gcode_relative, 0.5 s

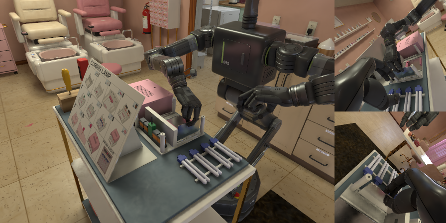R 475 121 99, 16 13 -98, -3 99 13, 0, tips 16 39 124, 25 53 126, 7 52 125, -10 43 56, -22 42 51. L 389 299 203, 17 -39 -91, -36 83 -42, 36, tips 15 -21 124, 24 -72 125, 6 -72 125, -10 -41 66, -21 -39 60. Base. Camera 979 609 577, -53 -66 -53, -79 62 2

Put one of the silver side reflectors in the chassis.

T1 G91 G1 X-0.3 Y4.8 Z-0.3
T2 G91 G1 X0.0 Y0.0 Z0.0 A0.0 B0.0 C0.0 S35.7
